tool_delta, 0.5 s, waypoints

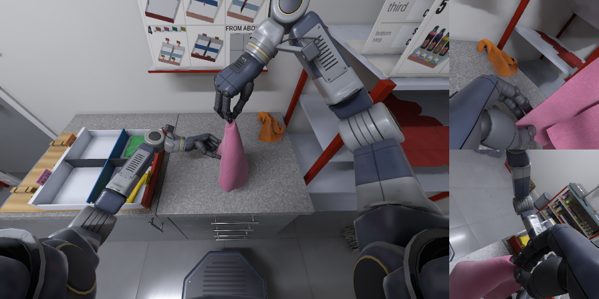R 18 281 328, -8 100 -5, -85 -10 -53, 0, tips 17 43 122, 23 56 125, 6 53 124, -10 43 56, -22 41 51. L -17 503 369, 79 34 -51, -55 0 -84, 12, tips 15 -34 124, 23 -62 125, 6 -61 125, -10 -40 66, -21 -39 60. Base. Head 0 52. Camera 634, 0 79 61, 100 0 0

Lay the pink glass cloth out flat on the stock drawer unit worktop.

R500500500t500513495i498490496m500495497r500500500l500500500 L500500500500500500493t500494499i500503500m500504499r500500500l500500500 B500500500
